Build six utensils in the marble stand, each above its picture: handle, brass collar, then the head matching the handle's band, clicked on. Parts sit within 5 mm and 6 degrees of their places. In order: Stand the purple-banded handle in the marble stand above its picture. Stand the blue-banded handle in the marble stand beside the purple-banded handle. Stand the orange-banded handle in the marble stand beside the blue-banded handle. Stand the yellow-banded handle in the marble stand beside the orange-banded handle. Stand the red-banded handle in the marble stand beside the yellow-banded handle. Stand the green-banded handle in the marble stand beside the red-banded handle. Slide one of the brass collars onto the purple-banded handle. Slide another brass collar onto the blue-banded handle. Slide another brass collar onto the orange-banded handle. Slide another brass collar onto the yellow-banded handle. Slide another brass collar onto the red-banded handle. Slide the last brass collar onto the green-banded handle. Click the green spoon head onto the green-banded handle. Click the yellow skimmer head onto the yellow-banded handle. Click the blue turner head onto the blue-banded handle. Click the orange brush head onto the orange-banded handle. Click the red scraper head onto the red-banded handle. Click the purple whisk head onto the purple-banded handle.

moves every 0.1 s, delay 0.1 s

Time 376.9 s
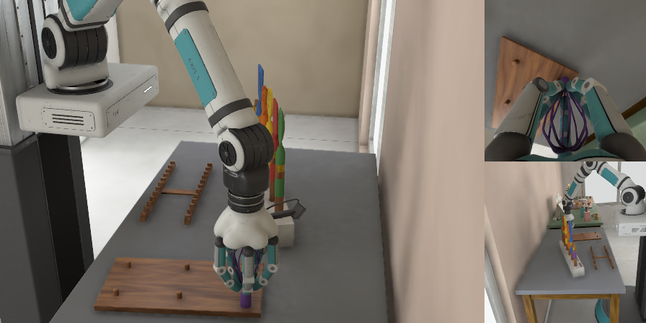C524 R502652463500600500449500414015t500484647i514495646m509512647r491513646l486495646e455517518

Rt500513492i483506489m489484488r511485489l517507489
Rt500514491i482506488m489483487r511483487l518508487
Ri482506487m489482486l519508486
Rt500515491i481506487r510481486
R499494501t500515491i481507487m488480485r510480486l520508486
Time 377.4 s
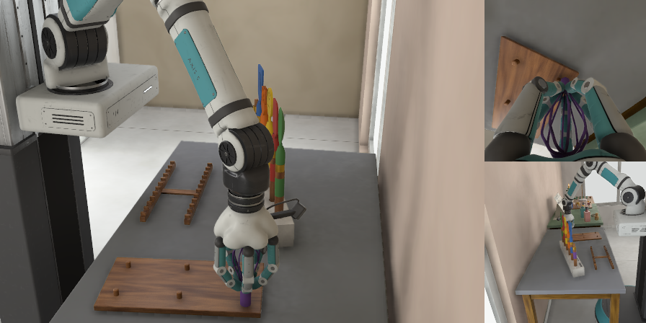C524 R502652463500600500449500414012t500485645i513496644m507512645r493513645l487496645e455517518

R499485501t500516490i480507486m488480484r510479485l521508485
R499479505
R499477513
R499475524500498499500r509479485
R496472536500497499500
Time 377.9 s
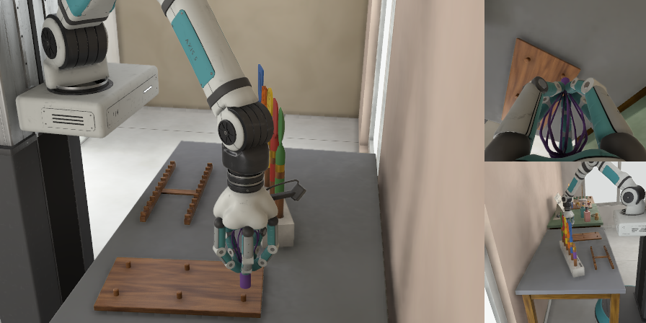C524 R502643467500600500449500414012t500485645i513496644m507512645r493512645l487495645e453512522

R493472543499496499500m489479484l522509484
R491473545499495498500
R488475546500494497500
R486477546499494497500t500517489r509478484
R485480546499494497500
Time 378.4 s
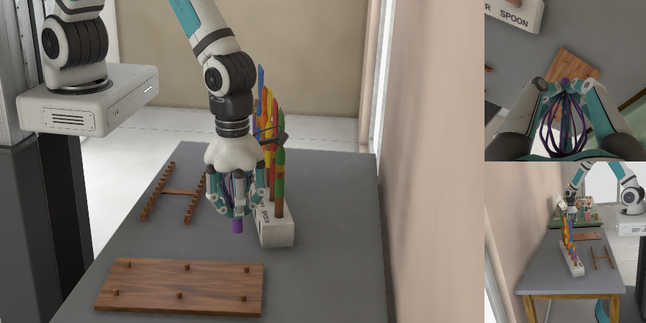C524 R497629491505600498457500410012t500485645i512496644m508511645r493512645l487495645e443495539

R484482547500493497500
R484482547500493497500
R485483548500493496500m490479484r508477484l521510484
R489482548500492497500
R494481548501492498500
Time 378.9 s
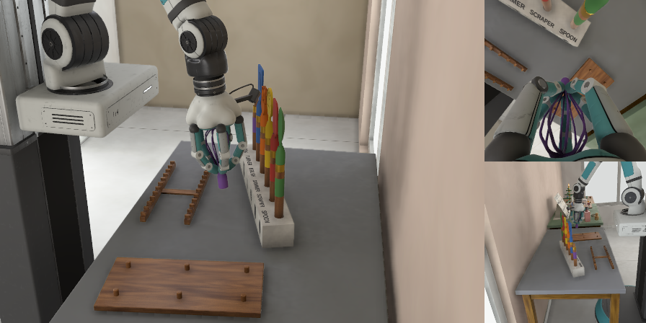C524 R489619517512599497470501405012t500485645i512496644m508511645r493512645l487495645e426484559

R502480547503492500500
R510479545503493502500
R516480545502495503500
R517482546501497504500
R514485548499497505500
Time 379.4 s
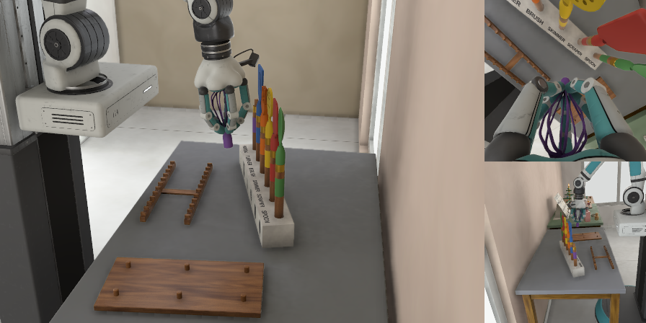C524 R493608544510600500482502402012t500485645i512496644m508511645r492512645l487495645e413482570

R511489550496497504500
R506492551495496502500
R502492551496495500500m489479485r507477484l522511484
R500490551498494499500
R501486550499494498500
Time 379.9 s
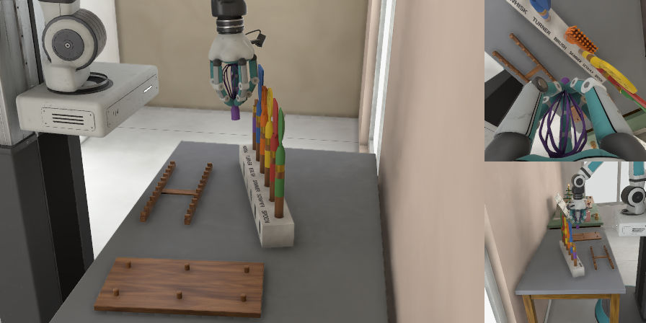C524 R496603572506600492490493401012t500485645i512496644m508511645r492511645l487495645e410482572

R503481548501494500500
R507476545503494502500t500518488i481507487r508477484
R512473543503494503500
R515473542504495504500
R517479540505495505500
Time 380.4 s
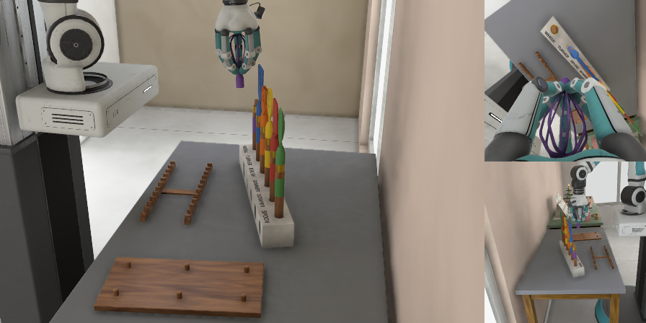C524 R499591598505600495501495400012t500485645i512496644m508511645r492511645l487495645e409482572

R518488537505494505500
R518502531503495504500
R515517523502496502500
R511527516502496500500
R506529508501497499500
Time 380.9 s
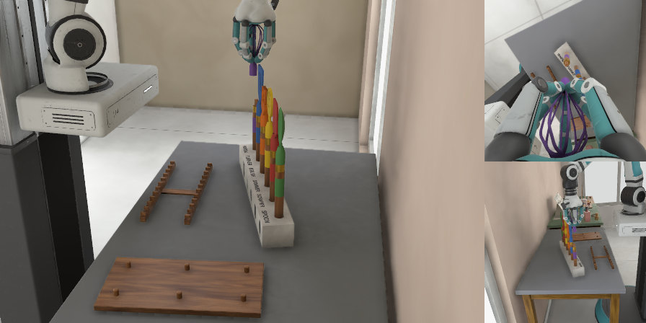C524 R508592616498600500511500401012t500485645i512496644m508511645r492511645l487495645e424483579

R502526503500498498500
R500519501
R498511500
R498504499500499499500
hold
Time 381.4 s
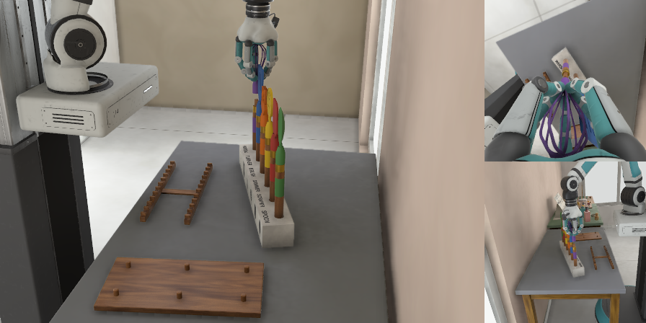C524 R509604617499600500513500401012t500485645i512496644m508511645r492511645l487495645e431485582

Ri482507488r507476484
hold
hold
hold
R499499498
